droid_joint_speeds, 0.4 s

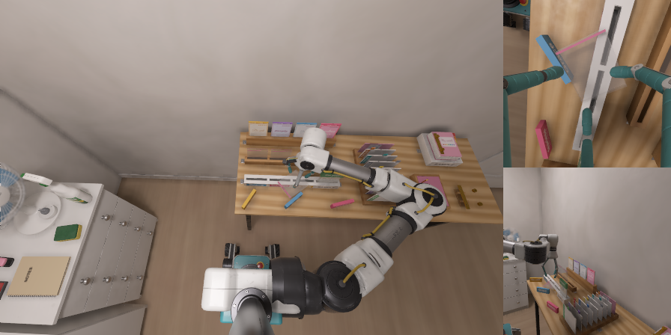R joints 83 57 -83 130 89 -93 91, 455 -202 134, -5 1 -100, 95 -32 -5, 72, tips 0 -43 200, 36 21 199, -36 21 199. Torso joints 359. Base. Camera 66 -7 1062, 43 2 -90, 3 -100 0

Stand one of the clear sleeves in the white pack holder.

[-0.09, -0.07, -0.03, 0.14, -0.13, 0.06, 0.84, 0.29, 0.000, -0.055, 0.000, 0.048, 0.027, 0.000, -0.048, 0.029, 0.000, 0.000, 0.000, 0.000, 0.000]
